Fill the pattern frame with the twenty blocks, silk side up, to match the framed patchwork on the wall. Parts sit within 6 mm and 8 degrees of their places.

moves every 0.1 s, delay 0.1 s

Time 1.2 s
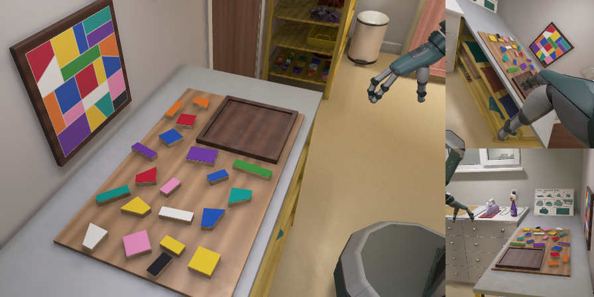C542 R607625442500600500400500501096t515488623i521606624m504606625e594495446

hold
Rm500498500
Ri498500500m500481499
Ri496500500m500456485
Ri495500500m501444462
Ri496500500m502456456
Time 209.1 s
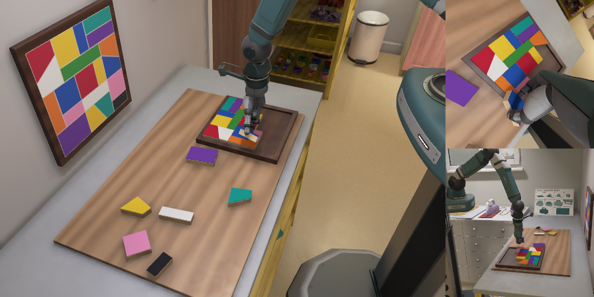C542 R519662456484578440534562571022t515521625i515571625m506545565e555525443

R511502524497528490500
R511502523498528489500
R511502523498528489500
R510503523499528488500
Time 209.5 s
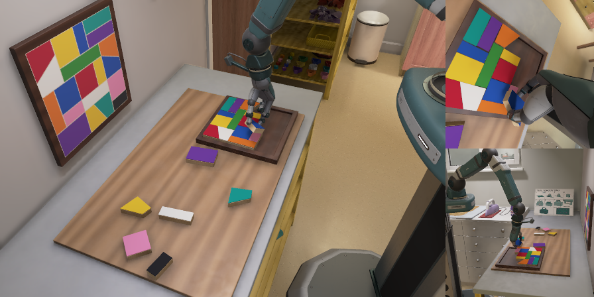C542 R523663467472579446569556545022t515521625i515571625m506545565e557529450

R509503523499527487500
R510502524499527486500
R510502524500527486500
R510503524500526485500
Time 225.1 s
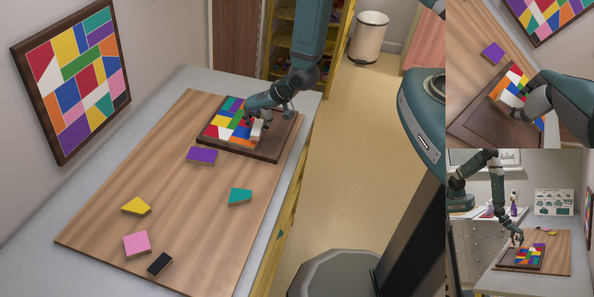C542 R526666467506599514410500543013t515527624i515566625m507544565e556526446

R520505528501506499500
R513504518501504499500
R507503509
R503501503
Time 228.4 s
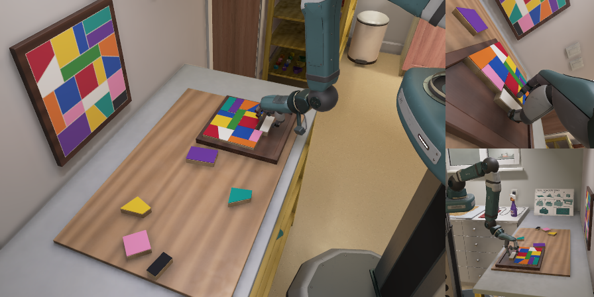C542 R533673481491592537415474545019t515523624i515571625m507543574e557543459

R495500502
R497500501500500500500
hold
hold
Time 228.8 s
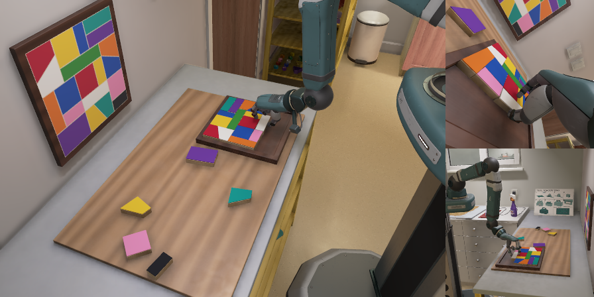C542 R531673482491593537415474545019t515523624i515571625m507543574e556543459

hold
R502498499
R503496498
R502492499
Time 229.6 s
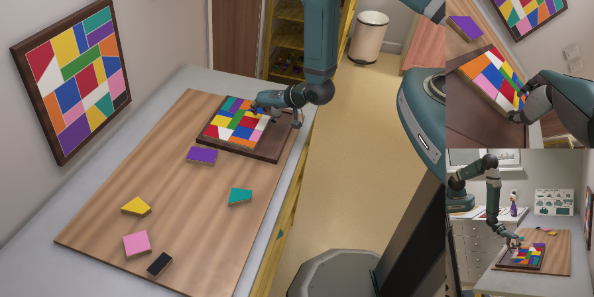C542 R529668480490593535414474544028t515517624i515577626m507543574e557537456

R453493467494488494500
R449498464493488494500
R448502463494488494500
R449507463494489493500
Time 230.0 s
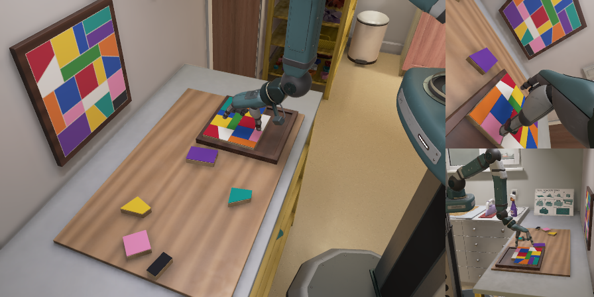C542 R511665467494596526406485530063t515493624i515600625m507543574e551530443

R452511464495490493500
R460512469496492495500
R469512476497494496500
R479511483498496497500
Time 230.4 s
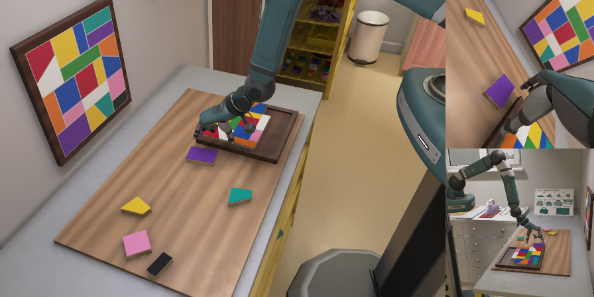C542 R491669452500598519401497516063t515493624i515600625m507543574e543533432

R487508489499498499500
R494505494
hold
R500500499500500500500
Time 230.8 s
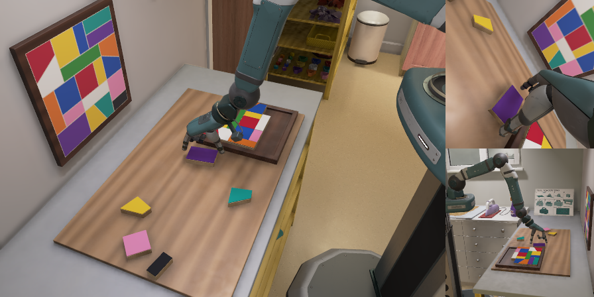C542 R485673447502599517401500512063t515493624i515600625m507543574e540537429

hold
R500500500
R499504500
R499508500
R499510500
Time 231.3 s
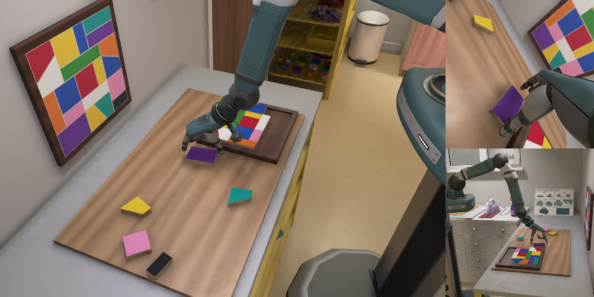C542 R485674447502599516401500512063t515493624i515600625m507543574e540538429

R499509500
hold
hold
Rt500505500i500495500
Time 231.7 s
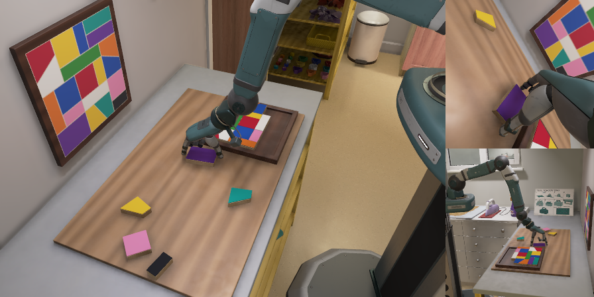C542 R484677447502599516401500512063t515493624i515600625m507543574e539541429

hold
R500501500i500496500
Rt500504500i500496500
Rt500504500i500495500
Rt500501500i500499500
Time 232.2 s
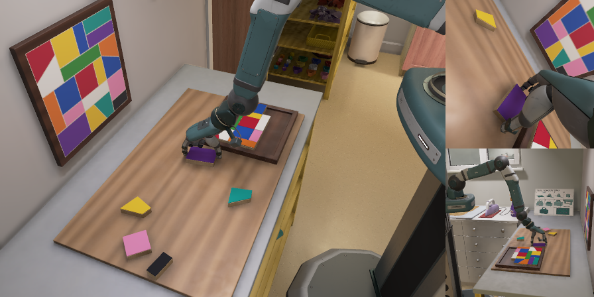C542 R484677447502599516401500512055t515498624i515594625m507543574e539541429

Rt500505501i500497501m500500499
Rt500507501i500494501m500500497
hold
Ri500493501m500500497
Rt500507501m500500497
Rm500500497
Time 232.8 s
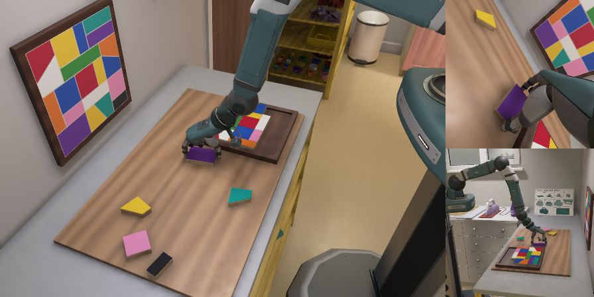C542 R484677447502599516401500512054t515499625i515594626m507543571e539541429

Rm500500497
hold
R501500500499502500500m500500497
R501500500497505501500
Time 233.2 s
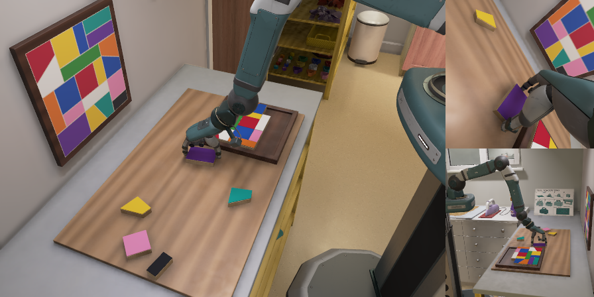C542 R484677447502599516401500512054t515500625i515594626m507544568e539541429

R500500500494509501500
R500500501491512502500t500506500m500501498
R501500501490514503500
R502500501490515503500
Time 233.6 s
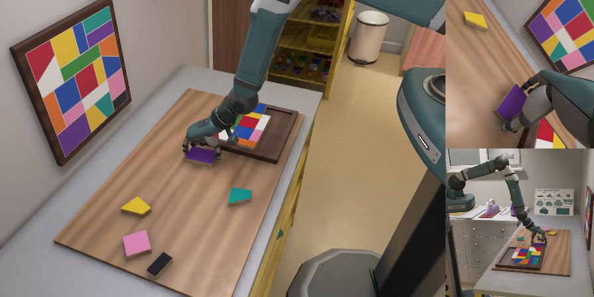C542 R484677447502600507403500524054t515500625i515594626m507544565e539541430

R501500502490516504500
R501500501490516505500
R502501501491515505500
R502500501491515506500
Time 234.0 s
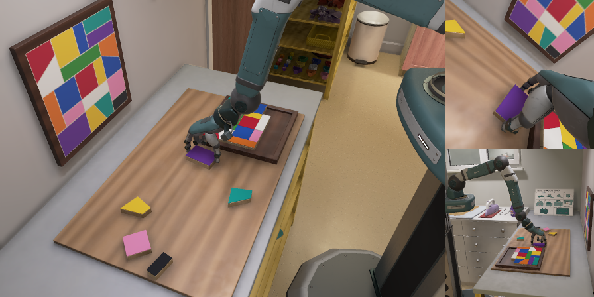C542 R485677446496600492411500546054t515500624i515594626m507545564e539541431

R502500501491515507500
R503501500491515507500
R503501500491514508500
R503501500491514509500
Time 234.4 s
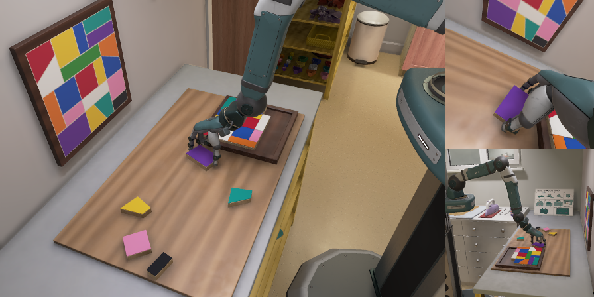C542 R485677446483597480424500565054t514500624i515594626m507545564e539543432

R503501500491514510500
R503501500492513510500
R503501500492512511500
R503502500492512512500t502506501
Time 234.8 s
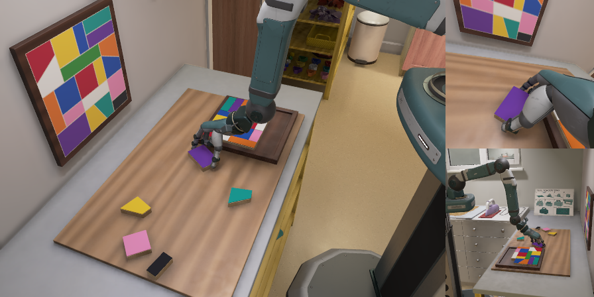C542 R486677446465590473439500579054t514500624i515594626m507545564e539545433

R503502500492511513500
R503502500493510514500
R503502500493509514500
R503502499494508513500
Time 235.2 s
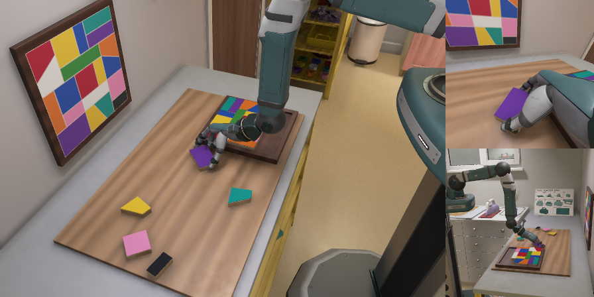C542 R486678446443577471454500589054t516500625i515594626m507545564e538551434

R502502500495506510500
R501502500497504507500t499505500i500495500
Rt500502500i500498500
Rt500499500i500501500
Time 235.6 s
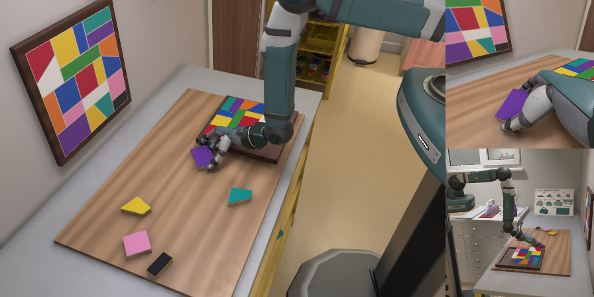C542 R486678446430565471462500593054t516500625i515594626m507545564e537558435

R500500500500500500500t500497500i500503500
Rt500496500i500504500
hold
Rt500497500m500499504
Ri500501500m500499507
Rm500499507
Rm500500506
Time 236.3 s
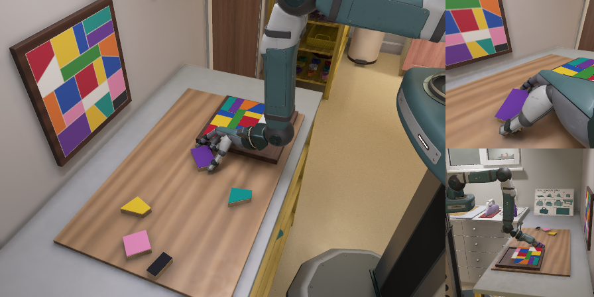C542 R486678446429565471462500593062t516494624i515599625m507544567e537558435

hold
hold
R500493500t499500500m499500501
R500487500501499500500
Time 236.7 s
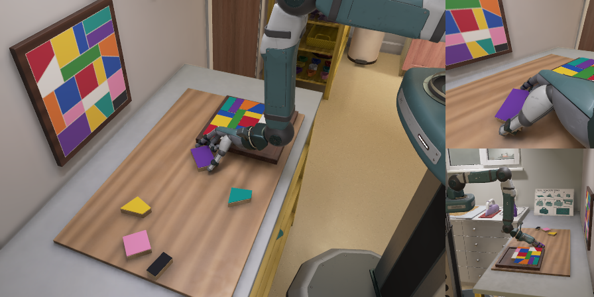C542 R486678446429565471462500593063t516494624i515599625m507543573e537558435

R499486500505496497500
R499487499510492493500t500506500i500494500m500500501
R498489499515488490500t500512500i500488500
R497490499519485488500t500512500i500489500
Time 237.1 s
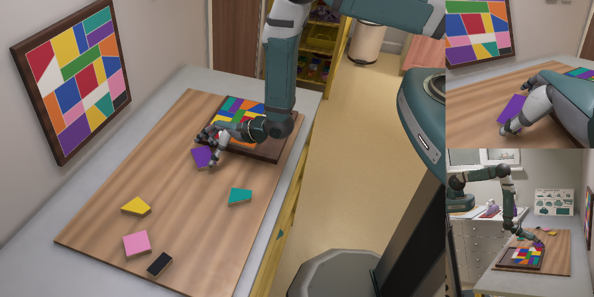C542 R486673446434570473457495590061t515495624i515598626m506543574e538551434

R497492498520484487500t500501500i501500500
R498493498520483487500t500506500i500495500m500500498
R498495498520482488500t500502500i500499500m500501500
R497496498519482488500t500507500i500493500m500500498
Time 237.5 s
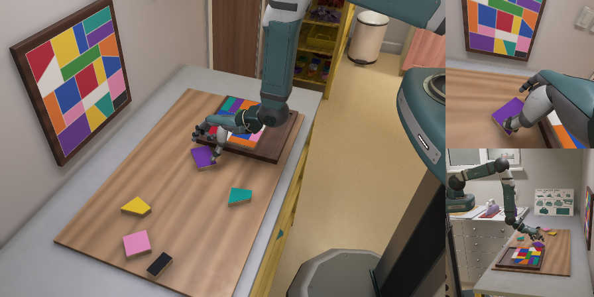C542 R486670445454587483435480573048t515503625i515590626m506543574e539543433

R497498498519482488500t500506500i500494500m500500497
R498499497519481488500t500501500i500499500m500500501
R498500497519480488500i500502500
R498501497519480488500
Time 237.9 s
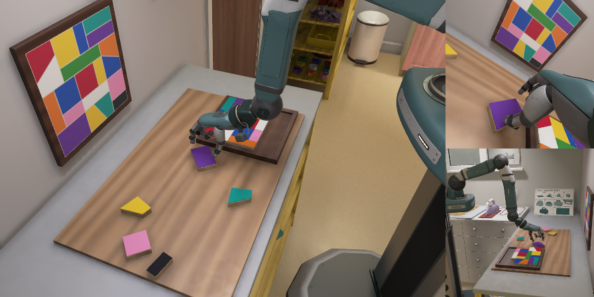C542 R486669445473596500414476545038t515510625i515583626m506544572e540539430

R498503497518480489500
R498505497518480489500t500499500
R499505497517480490500
R500505497516481491500
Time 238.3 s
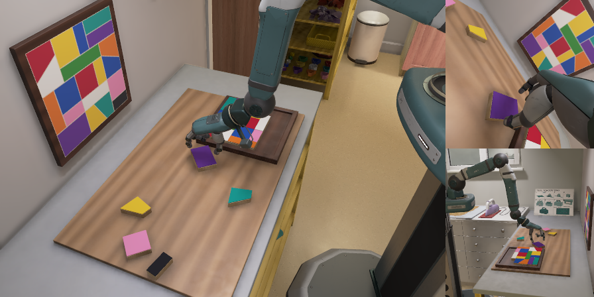C542 R486670445487597522402484510041t515508625i515586626m506544574e540538428

R500505497514483492500
R500505498511486493500
R500504499507490495500
R500502499504494497500
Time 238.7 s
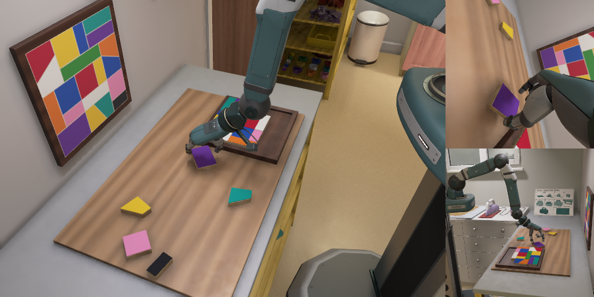C542 R486672445490591540402497482042t515508625i515586626m506544574e539538426

R500501499502497499500
hold
hold
hold
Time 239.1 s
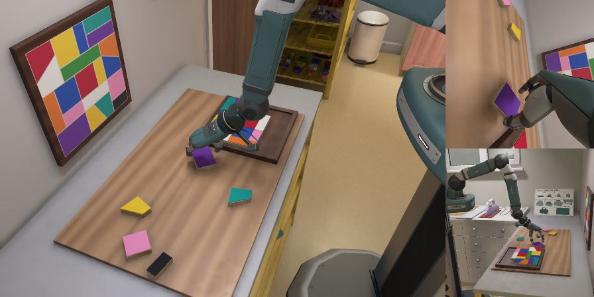C542 R486673445490590543403500477042t515508625i515586626m506544574e539539426

R500504500
R499508499
R499509499
R500508500
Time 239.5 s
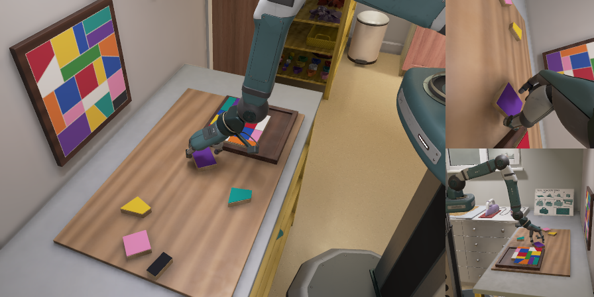C542 R485675444490590543403500477042t515508625i515586626m506544574e538540426

R501505500
R500502500
hold
Rt500504500i500496500
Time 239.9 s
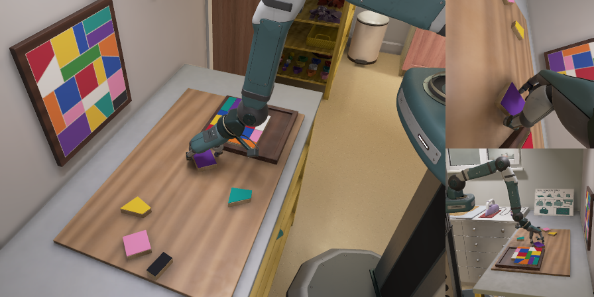C542 R485677444490590543403500477042t515508625i515586626m506544574e537542426

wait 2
Rt500503500i500496500
Rt500503500i500496500
Rt500503500i500495500
Rt500499500i500499500
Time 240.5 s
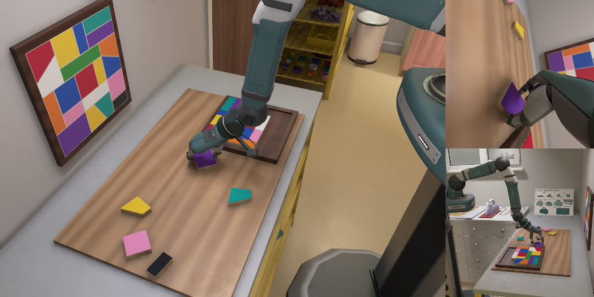C542 R485677444490590543403500477035t515512625i515580626m506544574e537542426

Rt500504499i500496499m500500498
Rt501506499i501494499m500500497
Rt501508499i501493499
Rt500508500m500500497
Rm500500497
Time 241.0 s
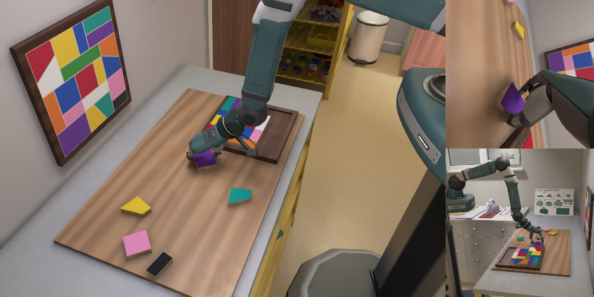C542 R485677444490590543403500477033t516513624i515579625m506544571e537542426

Ri500493500m500500497
Rm500500497
R500500500498502500500
R500500501496504499500m500500497
R499499502493508499500
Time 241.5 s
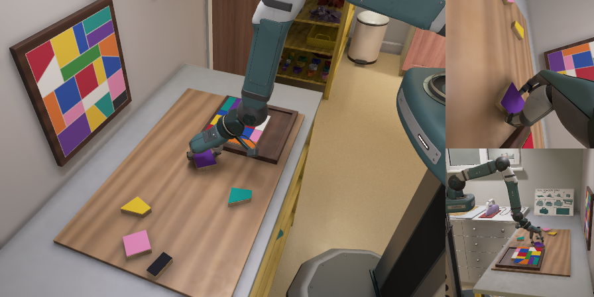C542 R485677444491590542402500478033t515513625i515579626m506544568e537542426

R499499502490511499500
R499500502488513499500m500501498
R499500502488514499500
R499499503488515500500
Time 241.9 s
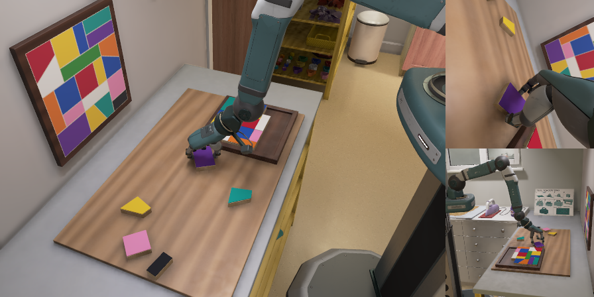C542 R485677444498595530400500493033t514513625i515579626m506544565e538541427

R500500503488515501500
R500500503489515501500
R501500502489515502500
R501500502490515503500
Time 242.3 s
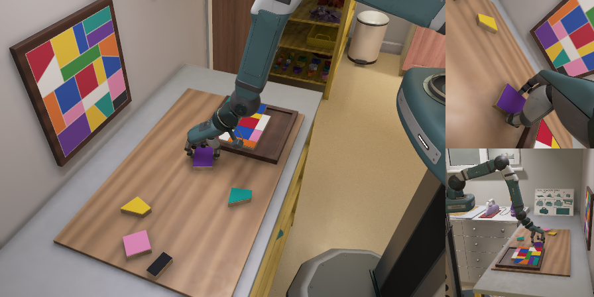C542 R485677445502599513401500516034t514513625i515579626m506545564e539541428

R501500502491513503500
R500500502493510502500
R500499501496507501500
R501494501
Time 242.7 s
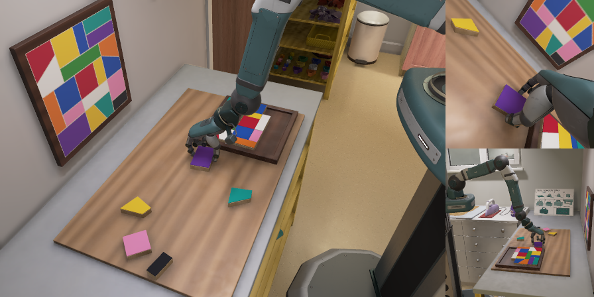C542 R485677445500600499406500535034t514513625i515579626m506545564e539541430

R502488501
R509480503
R519474505502500499500
R533476509503500499500
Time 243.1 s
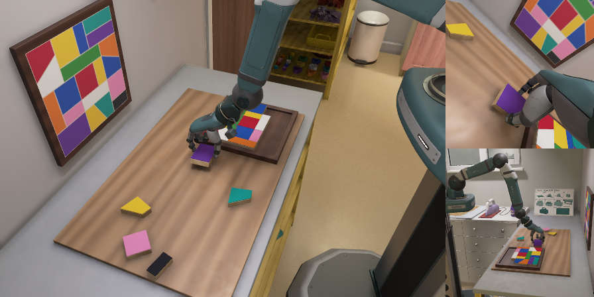C542 R487672446499600498407500538034t515513625i515579626m506545564e541536430

R545483513504501499500t502507499
R552491515504501498500
R555498516505502497500
R554503516505502497500
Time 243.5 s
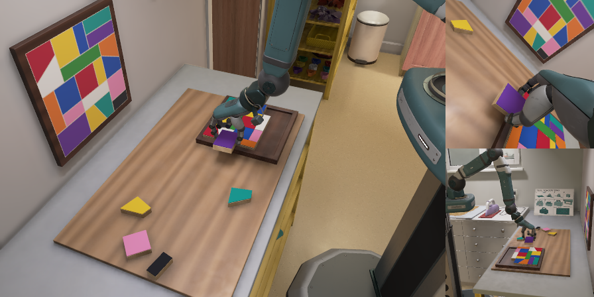C542 R505664451501600504408499539034t516513624i515579626m506545564e549526434

R550505515504503497500
R542507513503503498500
R533508511503503498500
R523507508t499507500
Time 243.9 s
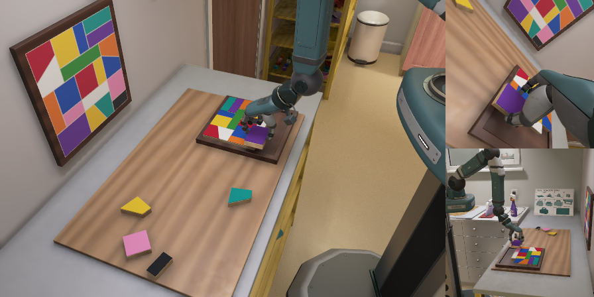C542 R526666457504599510409500542034t516513624i515579626m506545564e553525442

R514506505501501499500
R507503503
hold
R501500501500500500500
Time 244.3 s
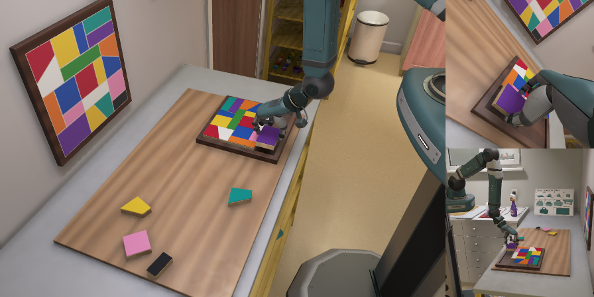C542 R533669459506599512410500544034t515513625i515579626m506545564e554528446

hold
R500500500
R499502499
R499505499501500502500
R500507499503501504500
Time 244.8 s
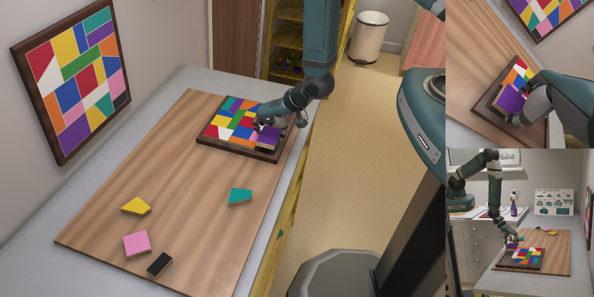C542 R533669459506599512410500544034t515513625i515579626m506545564e554528446

R502507498504501506500
R502505498504500506500
R501504498503500505500
R500503498
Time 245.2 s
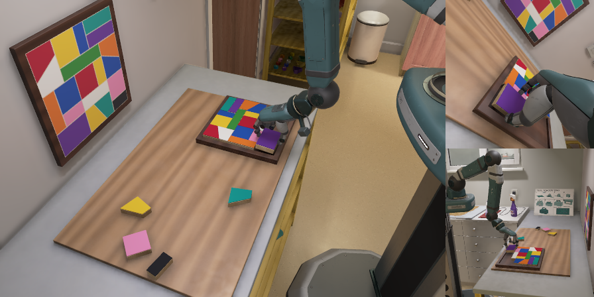C542 R533672459498599516411491545034t515513625i515579626m506545564e552534448

R499503499t500505499i501494499
R499501500t500502500i500498500
Rt500499500i500501500
Rt500497500i500504500
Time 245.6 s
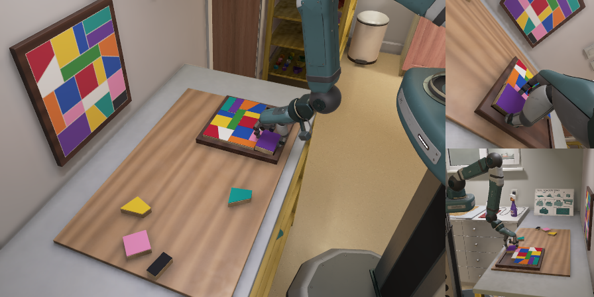C542 R533673458496598517411488544034t515513624i515579626m506545564e551537448

Rt500495500i500505500
Rt500494500i500507500m500499504
Rt500496500i500505500m500499507
Rt500499500i500502500m500499508
